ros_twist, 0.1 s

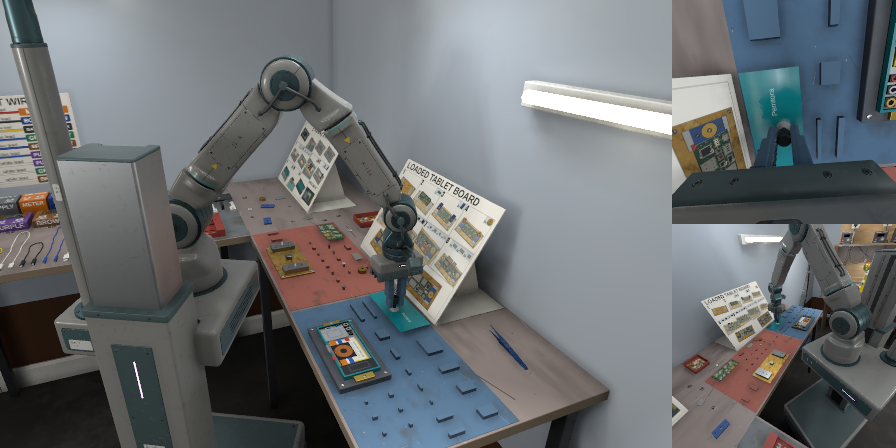R 91 -478 34, 0 0 -100, -47 88 0, 17. Base. Camera -817 -456 636, 90 12 -41, 12 -99 0

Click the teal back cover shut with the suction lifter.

twist: {linear: {x: -0.059, y: 0.047, z: 0.120}, angular: {x: 0.00, y: 0.00, z: 0.00}}
gripper: {position: 0.000}
cmd_vel: {linear: {x: 0.000, y: 0.000}, angular: {z: 0.00}}
